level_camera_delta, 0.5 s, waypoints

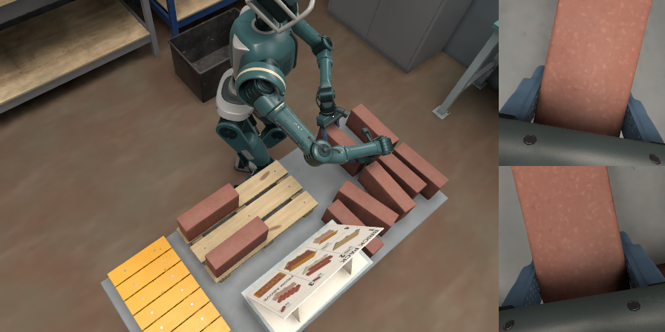R 521 1450 905, -26 91 33, 78 0 63, 67. L 428 1449 1020, 27 90 -33, -77 -1 -63, 67. Base. Camera 1536, 3 86 50, 100 -4 0

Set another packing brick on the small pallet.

R500470500500500500490 L500470500499500501490 B500500500
